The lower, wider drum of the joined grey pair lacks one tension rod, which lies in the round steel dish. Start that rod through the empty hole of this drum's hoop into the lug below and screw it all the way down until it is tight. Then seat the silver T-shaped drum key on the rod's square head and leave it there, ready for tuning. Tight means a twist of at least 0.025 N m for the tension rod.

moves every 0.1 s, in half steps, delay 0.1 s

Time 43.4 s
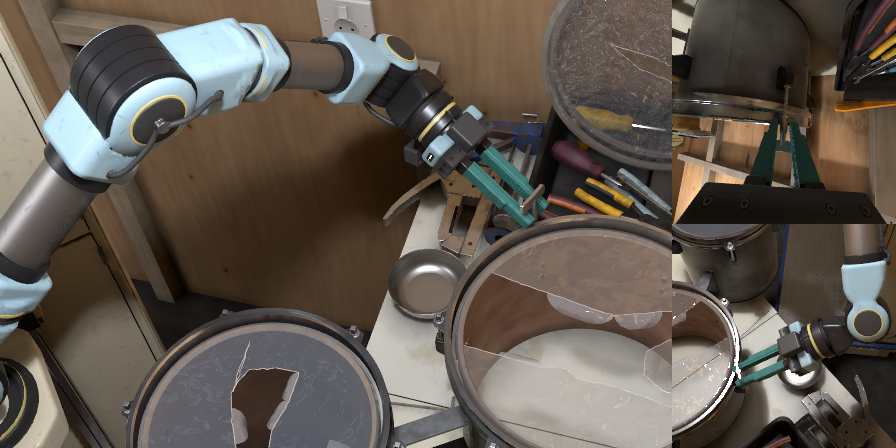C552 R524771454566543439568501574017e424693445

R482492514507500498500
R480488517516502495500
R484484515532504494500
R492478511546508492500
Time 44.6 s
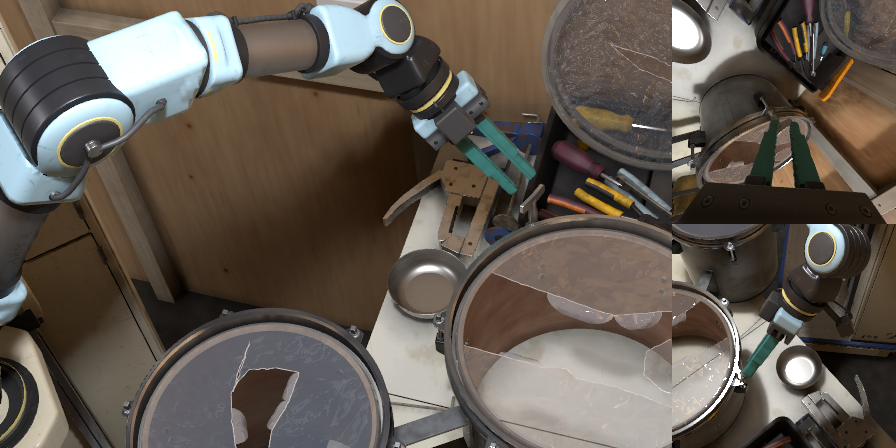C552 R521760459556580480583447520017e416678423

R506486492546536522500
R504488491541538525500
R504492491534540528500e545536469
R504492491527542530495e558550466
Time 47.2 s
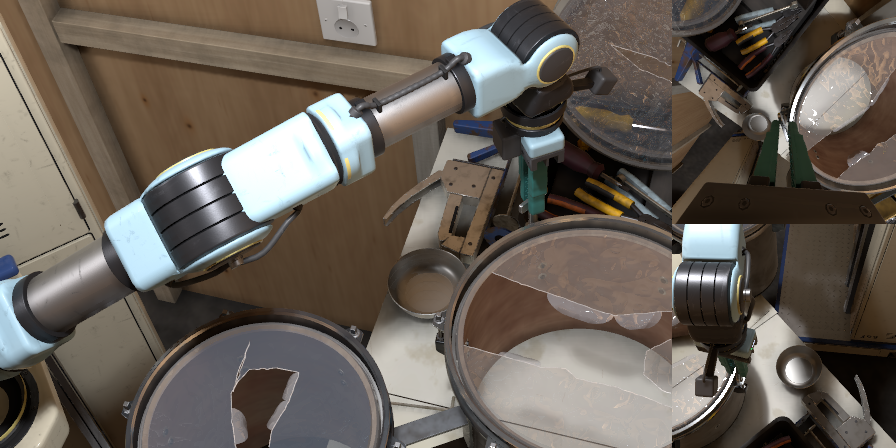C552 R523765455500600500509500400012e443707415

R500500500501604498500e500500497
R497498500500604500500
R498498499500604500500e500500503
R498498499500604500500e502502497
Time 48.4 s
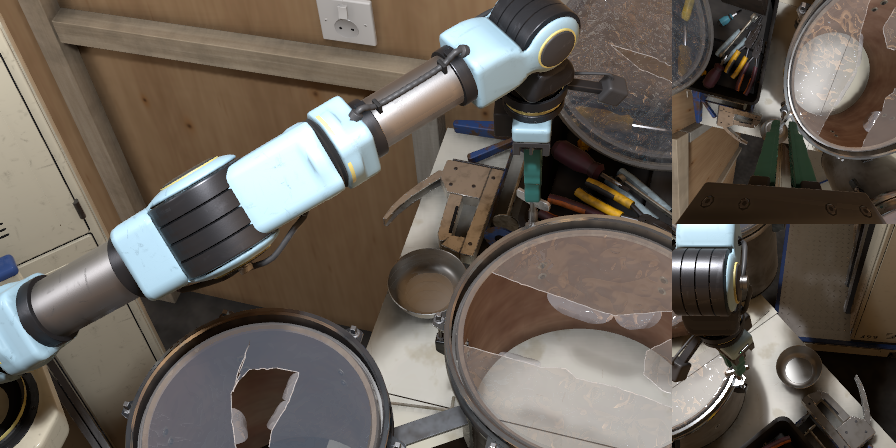C552 R523760455500600500506500400012e444709414

R498498499498386499500
R498498499500388500500
R498498499499388502500e503506500
R500498500499386502500
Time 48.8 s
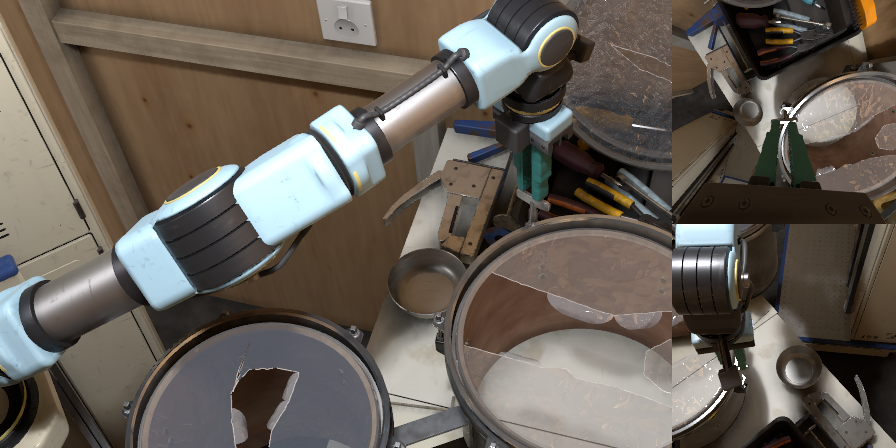C552 R523760454500600500580500440012e445710412

R499498502500386500500
R498500499500386500500
R498498499500386500500
R500504500500386500500
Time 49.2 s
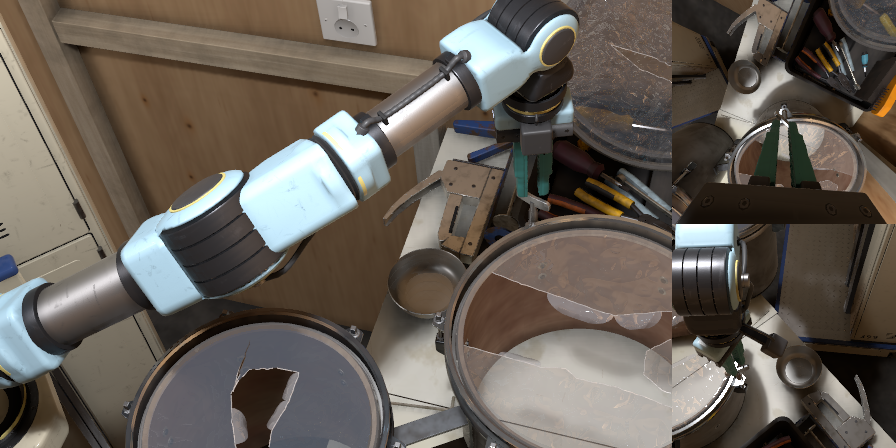C552 R523760455500600500597500523012e446712411

R498510499500394500500
R498520499500434500500
R497528500500486500500
R499522502500544500500
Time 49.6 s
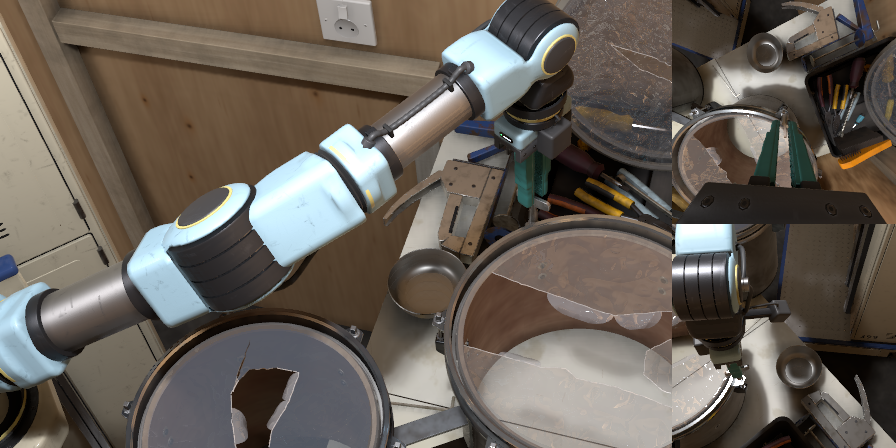C552 R523763455500600500574500567012e447714409

R500506500500592500500e492488507
R498498499500610500500
R498496499500614500500
R498498499500616500500
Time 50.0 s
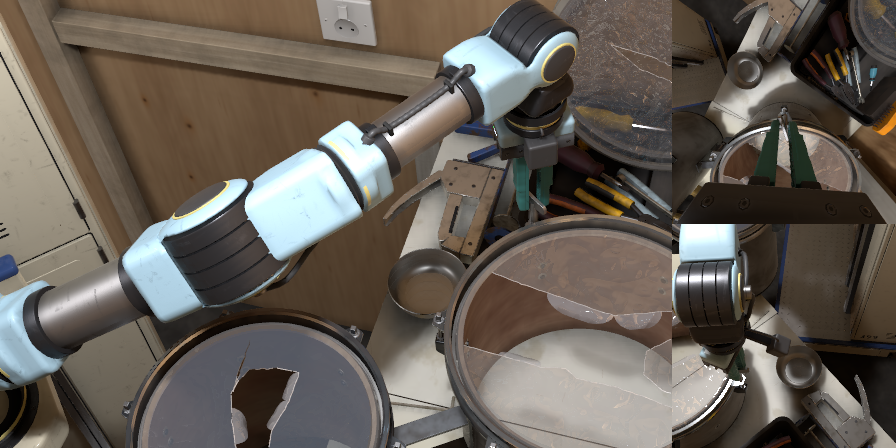C552 R523765455500600500600500495012e446712410

R498498499500614500500
R498498499501614498500
R498498499501614498500
R498498499500614500500
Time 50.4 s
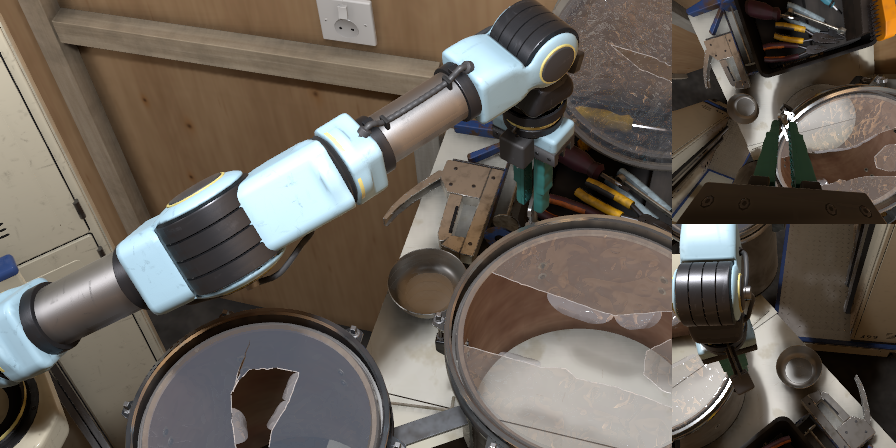C552 R523765455500600500568500427012e445710411

R497498500500614500500
R499498502500612500500
R500498500500614500500
R498498499501614498500
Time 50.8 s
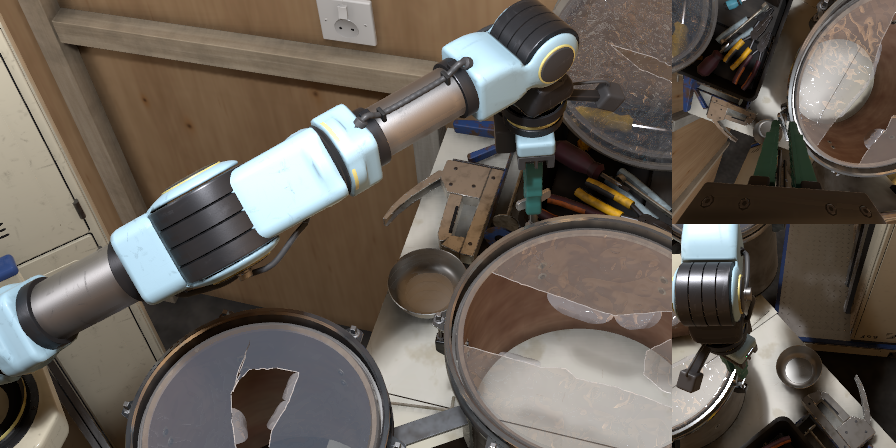C552 R523765455499600500478500402012e444708413

R498498499501614498500
R498498499500614500500
R500500500500606500500
R498498499500566500500
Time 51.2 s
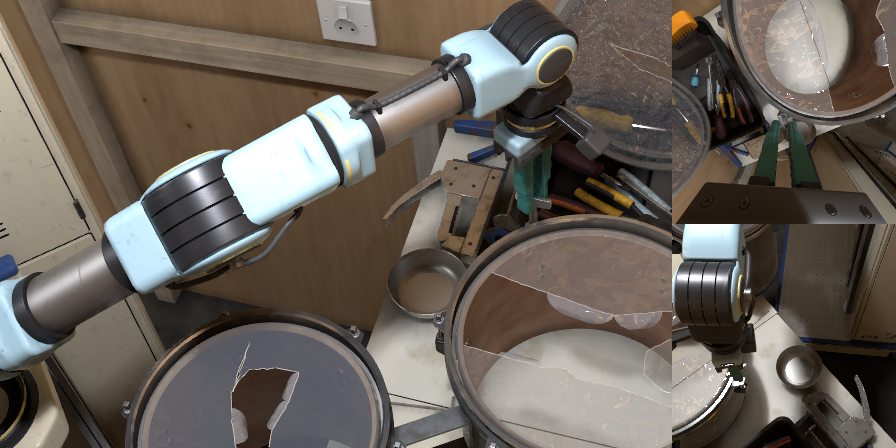C552 R523766455500600500412500453012e442706415

R498498499500522500500
hold
hold
R498488499500452500500
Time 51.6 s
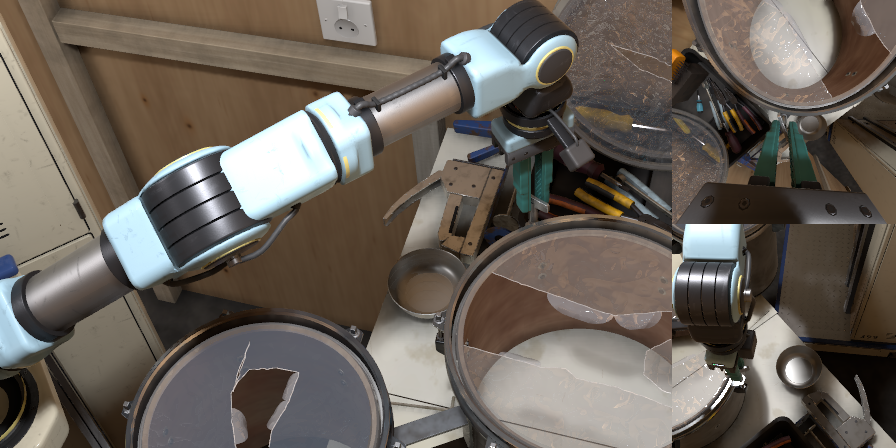C552 R523766455500600500408500461012e442706415

R498478499500404500500
R498474499500388500500
R497474500499386502500
R497480500500386500500
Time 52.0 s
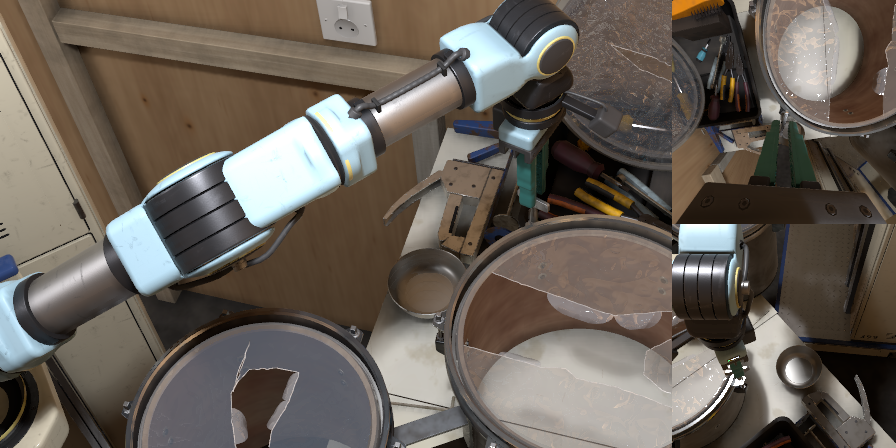C552 R523761454499600500463500407012e443708415

R499492502500386500500
R498496499498384499500
R500498500500386500500
R498498499500388500500
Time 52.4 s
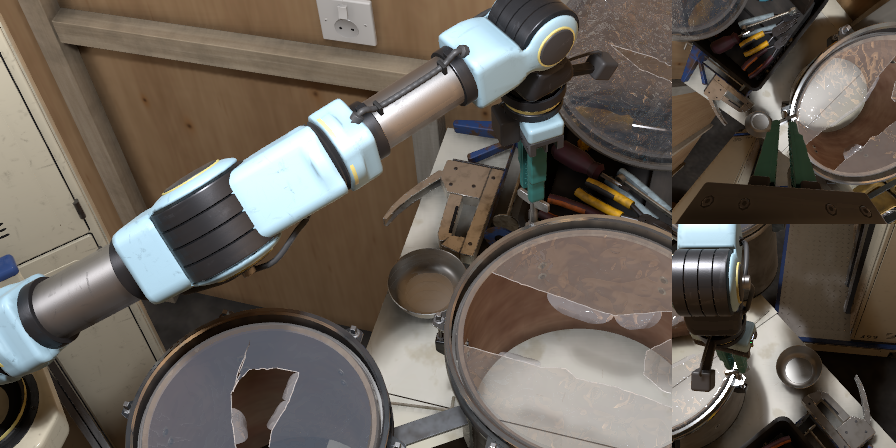C552 R523760455500600500538500408012e444709414

R498500499500386500500
R498498499500386500500
R500498500500388500500
R498498499500388500500
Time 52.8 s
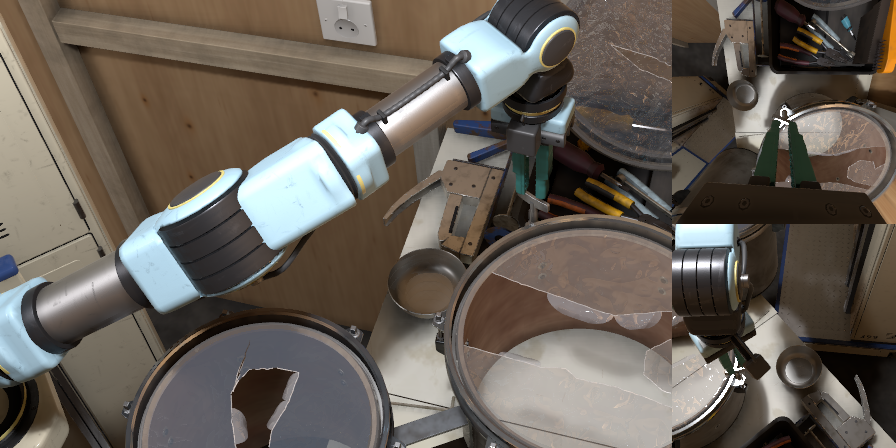C552 R523760455500600500598500480012e446712412

R498500499500386500500
R498504499498386499500
R499508502498394499500
R499520502500434500500
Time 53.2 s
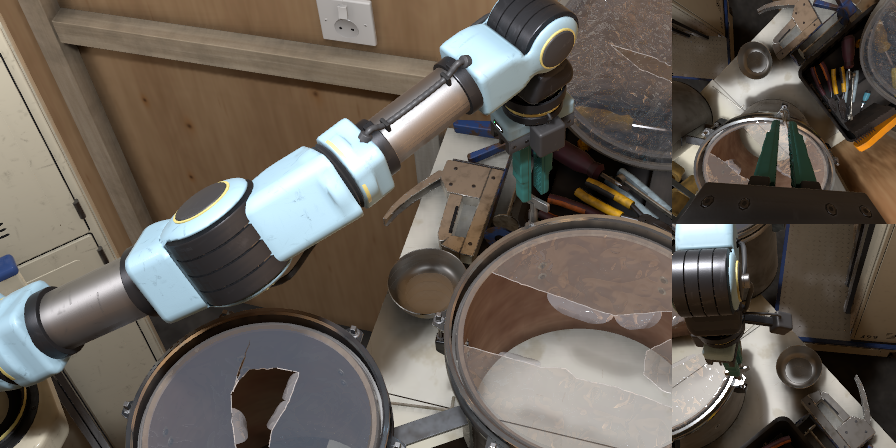C552 R523761455500600500580500560012e447714410

R498530499500486500500e503502490
R498520499500546500500
R498504499500592500500
R498498499502610501500
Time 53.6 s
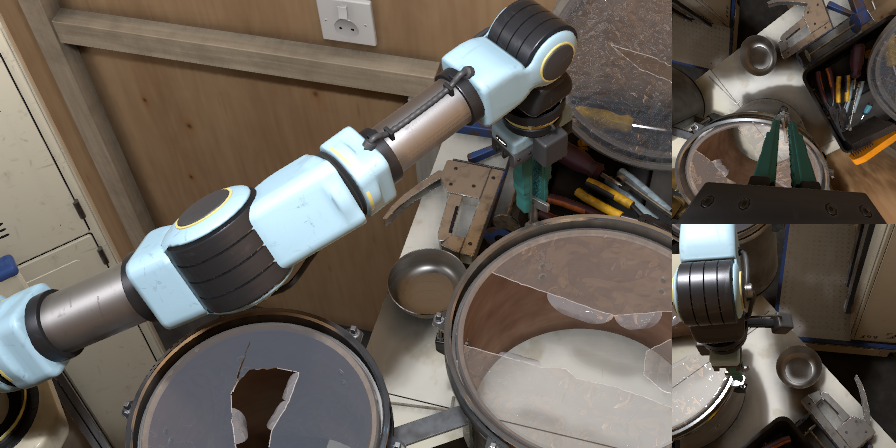C552 R523765455500600500593500537012e447713409

R498498499500614500500
R500498500500614500500
R499498502501612498500
R498498499501614498500
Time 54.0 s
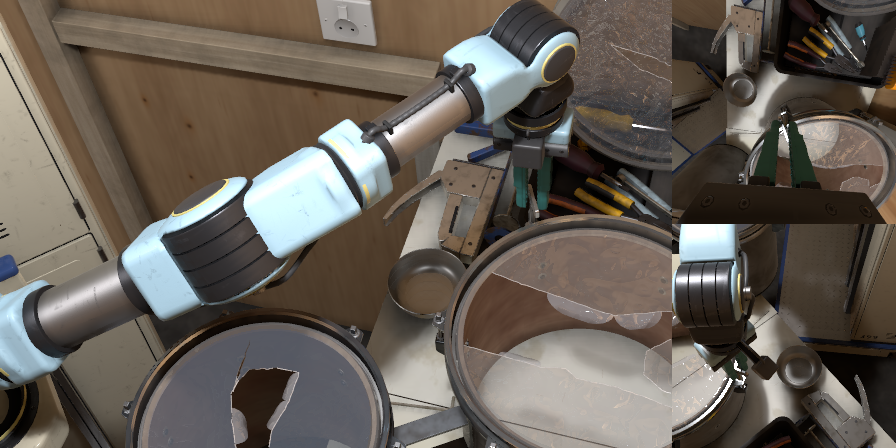C552 R523765455500600500593500463012e446712410

R498498499500614500500
R498498499500614500500
R498498499500614500500
R497498500500612500500
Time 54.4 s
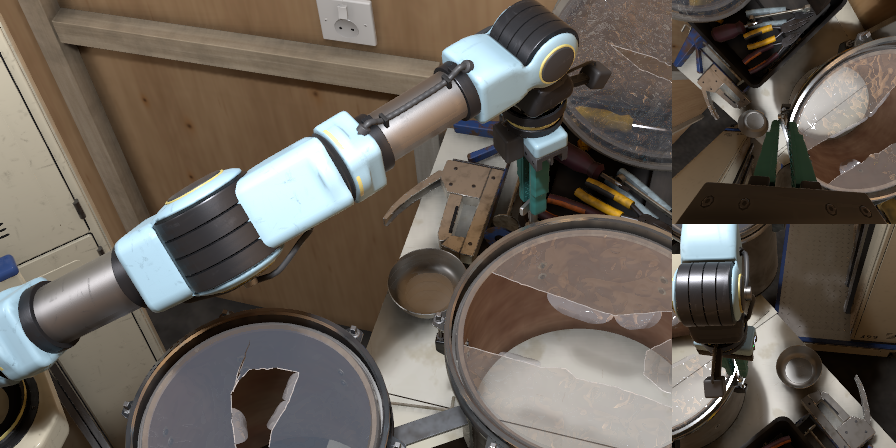C552 R523765455500600500521500402012e445710412

R497500500500614500500
R498498499501614498500e492482514
R500498500501614498500
R498498499500614500500
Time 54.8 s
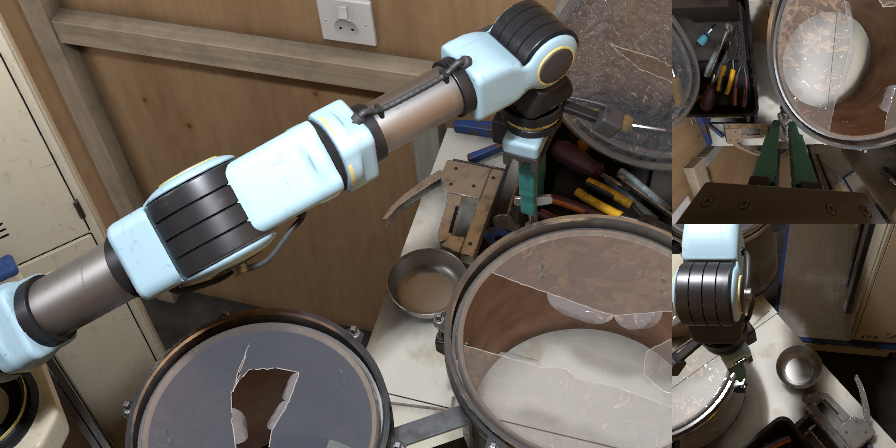C552 R523766455500600500447500415012e443707414

R498498499500598500500
R498490499500516500500e504506495
R498478499500432500500e508512489
R500472497500394500500
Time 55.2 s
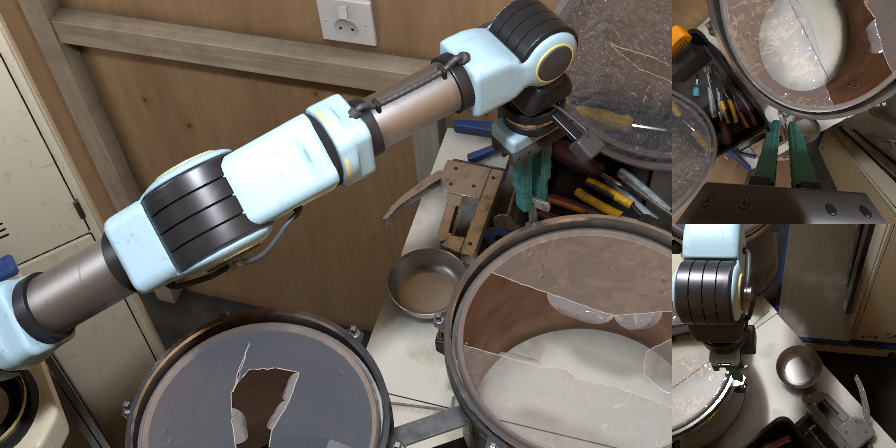C552 R523764454500600500427500431012e443707414

R497472500500386500500
R497482500500386500500
R500492500498386499500
R500496500498386499500
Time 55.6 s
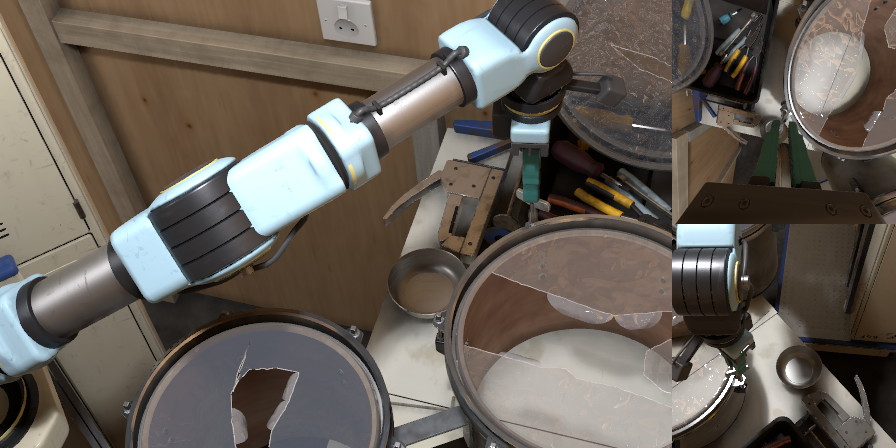C552 R523760455500600500506500400012e444709413

R498498499500388500500
R498498499499386502500
R498500499499386502500e502504501
R499500502500386500500
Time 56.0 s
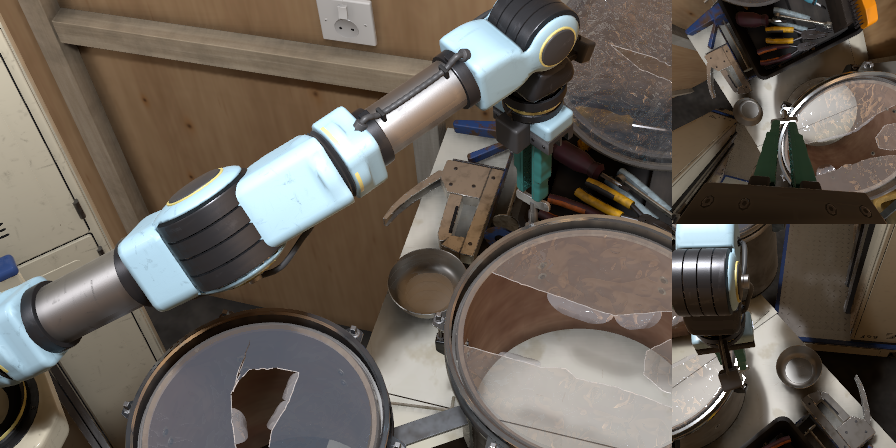C552 R523760455499600500580500440012e445711413

R498496499500386500500
R498498499500386500500
R498498499500386500500
R498504499500386500500
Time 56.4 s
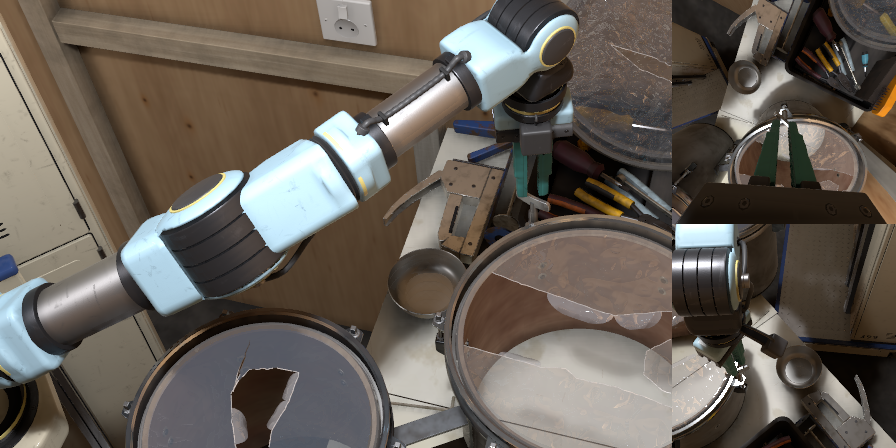C552 R523760455500600500597500523012e446712411

R500508500500394500500
R500504500500436500500
R497500500500478500500
hold
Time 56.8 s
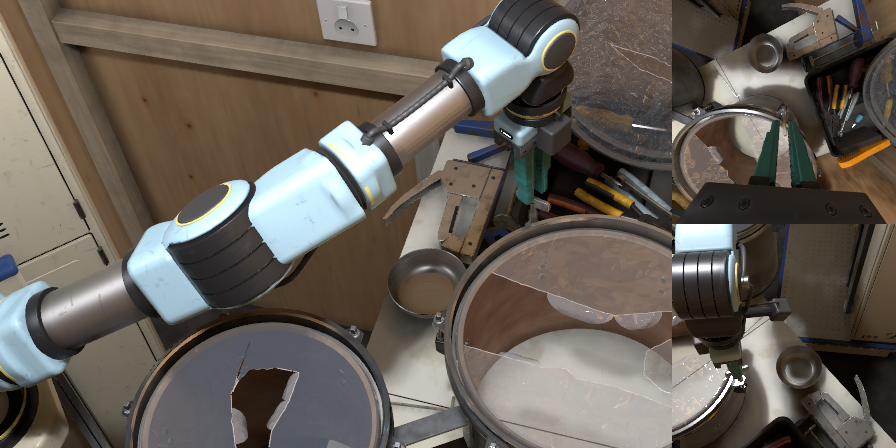C552 R523761455500600500574500568012e447714410

hold
R499516502
R499530502500508500500
R500522500500550500500
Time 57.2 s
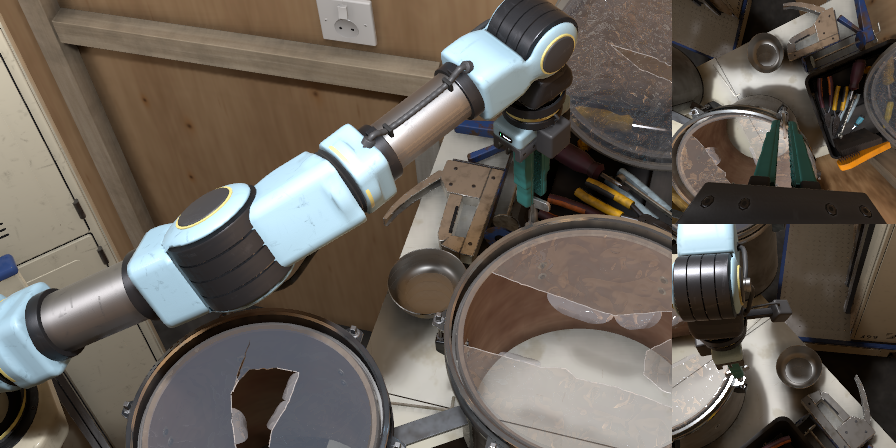C552 R523764455500600500574500567012e447714409

R500504500500592500500
R498498499500610500500
R498498499500614500500
R497498500500614500500
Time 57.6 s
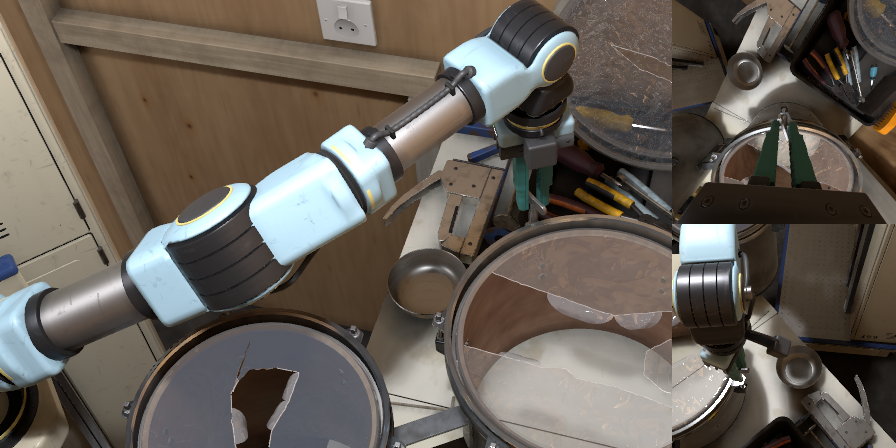C552 R523766455499600500600501494012e447713410

R497498500501614498500
R498498499501612498500
R498498499500614500500e492486514
R499498502500614500500
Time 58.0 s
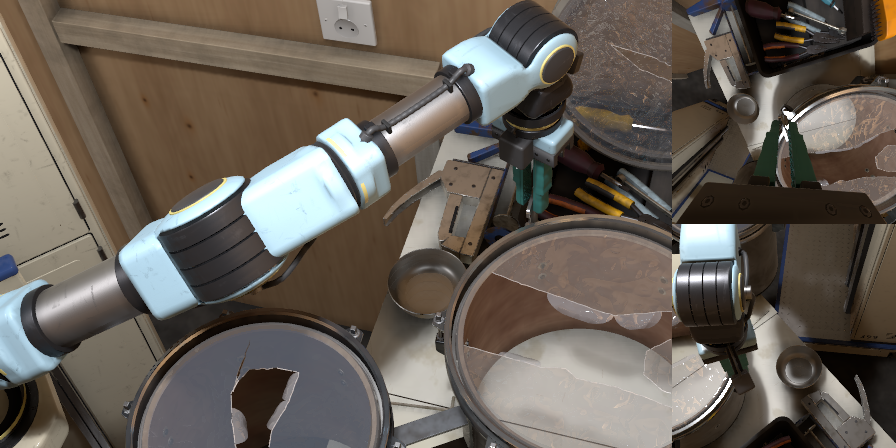C552 R523766455500600500560500420012e445711411

R499498502500614500500
R498498499500614500500
R498498499501614498500
R498498499501614498500
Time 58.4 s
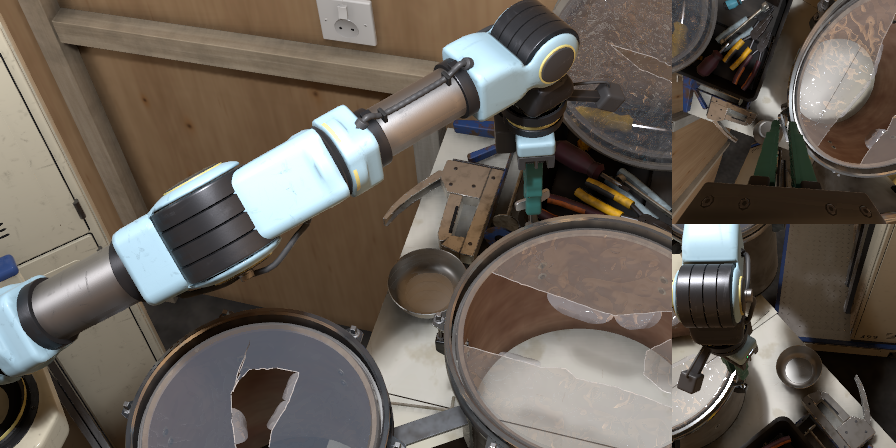C552 R523766455500600500477500403012e444708413

R498498499500614500500
R497498500500614500500
R499496502500598500500
R500488500500516500500
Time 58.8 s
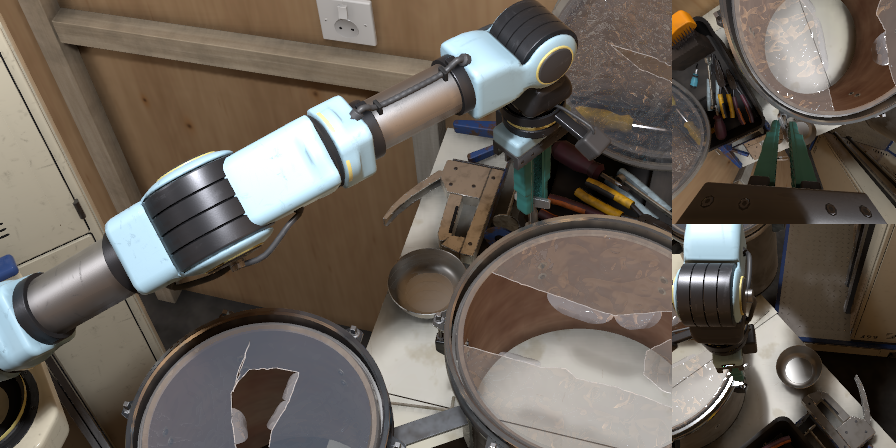C552 R523766455500600500413500451012e443707415

R498480499500430500500e506510492
R498474499500394500500e507510490
R498474499500388500500
R498480499500386500500
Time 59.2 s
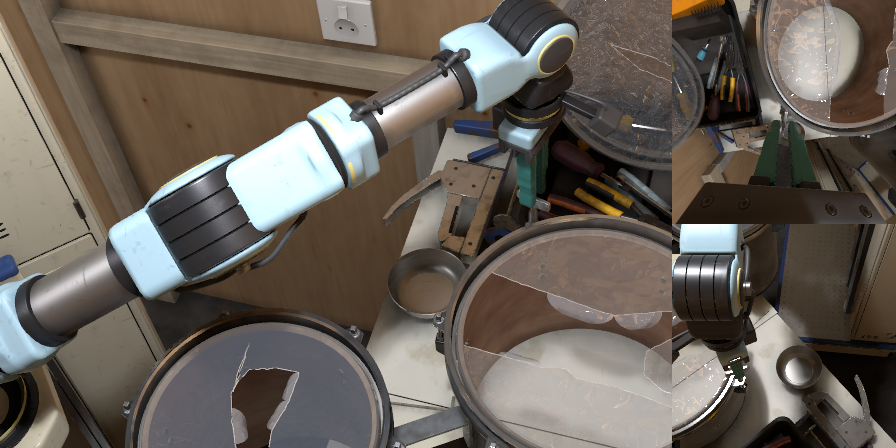C552 R523761455500600500463500407012e444708414

R498492499499386502500
R498496499500386500500
R499498502500386500500
R498500499498386499500
